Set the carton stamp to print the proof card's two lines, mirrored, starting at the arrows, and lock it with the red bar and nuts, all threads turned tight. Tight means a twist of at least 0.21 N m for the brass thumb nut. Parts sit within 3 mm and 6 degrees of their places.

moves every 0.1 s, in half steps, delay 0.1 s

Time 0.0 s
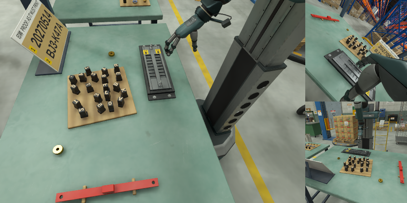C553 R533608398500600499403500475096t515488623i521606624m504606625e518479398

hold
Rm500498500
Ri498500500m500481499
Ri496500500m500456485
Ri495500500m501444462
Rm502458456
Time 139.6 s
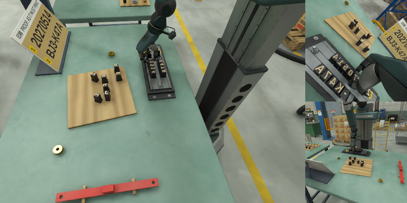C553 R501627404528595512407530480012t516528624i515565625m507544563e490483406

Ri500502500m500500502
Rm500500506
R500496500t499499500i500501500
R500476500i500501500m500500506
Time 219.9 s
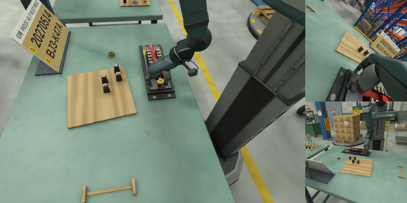C553 R508626366500600500400500508020t515522624i515572625m506543574e513489369

R547500533500514500500
R536500545500518500500
R517502547499516498500
R497502537499512498500i500489499
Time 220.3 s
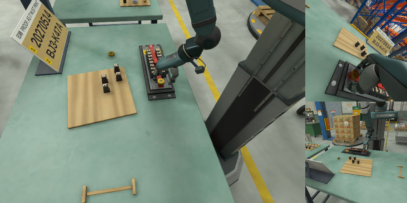C553 R516626372499600500402499517025t515522624i515581626m506543574e513491377

R471500514500502500500i501491499
R454500488500492500500i500498500
R451500468500486500500i500501500
R465500457500484500500
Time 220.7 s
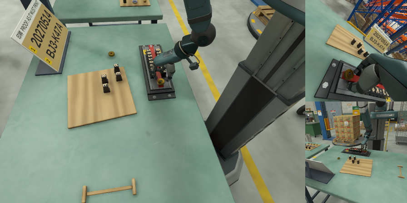C553 R511626375500600500402500520020t515522624i515570625m506543574e514490379

R484498457501486502500
R503500465501490502500t506510500
R527500487500498500500t504511499
R546500512500506500500t502504500
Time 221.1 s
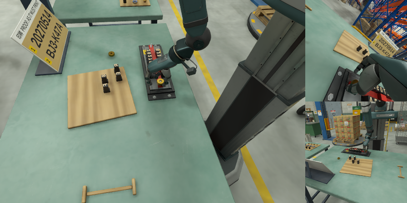C553 R508626367500600500400500510023t515519625i515572625m506543574e513489371

R549500532500512500500t499500500
R538500544500518500500t499498500
R516502543499516498500
R497502535499512498500i500489499
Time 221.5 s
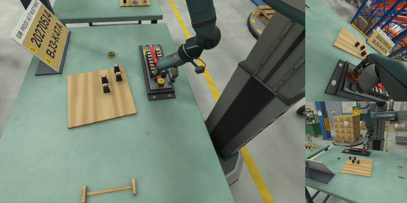C553 R516626372499600500402499517024t516523624i515581626m506543574e513492377

R471500514500502500500i500491499
R455500490500492500500i500497500
R453500467500486500500i500501500
R464498455500484500500
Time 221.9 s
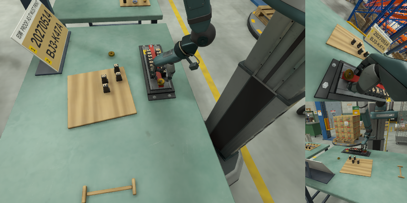C553 R511626375500600500402500519019t515522624i515570625m506543574e514490379

R484498457501486502500
R504500467501490502500t505510500
R528500489500498500500t503510499
R545500510500506500500t501504500
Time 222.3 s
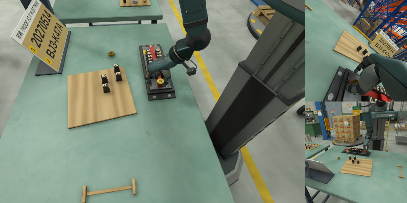C553 R508626367500600500400500509023t515520624i515572625m506543574e513489371

R548500531500512500500t499500500
R538500544500518500500t499498500
R517502545499516498500
R497502537499512498500i500489499
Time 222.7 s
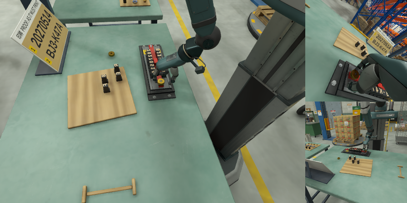C553 R516626372499600500402499517024t515523624i515581626m506543574e513492377

R471500514500502500500i500491499
R455500490500492500500i500498500
R453500467500486500500
R464498455500484500500
